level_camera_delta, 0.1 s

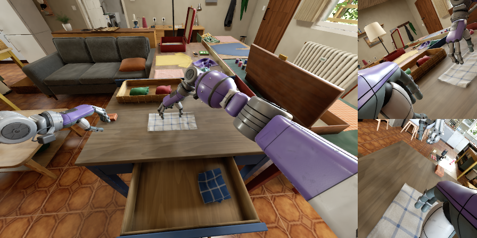R -36 418 443, 0 100 0, -100 0 -7, 75, tips 15 2 124, 24 91 125, 6 93 125, -10 40 67. L -308 359 328, 25 93 27, -32 34 -89, 26, tips 15 -26 124, 21 -67 126, 4 -68 125, -13 -68 122. Base. Head -5 45. Camera 1266, 0 71 71, 100 0 0

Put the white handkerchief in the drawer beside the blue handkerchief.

R500508500500500500494t500501500i500499500m500498500r500500499 L500500500500500500501t501501500m500499500r500500500 B500500500 E500501
